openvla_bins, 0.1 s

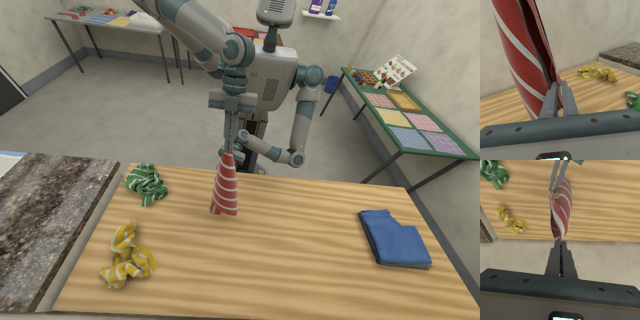R -35 -42 559, -12 87 48, 99 16 -4, 3. L -100 91 829, -41 82 -39, -91 -38 18, 10. Base. Camera 1752, 11 -63 -77

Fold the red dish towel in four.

128 128 128 128 128 128 11 129 129 128 128 129 127 13 128 128 128
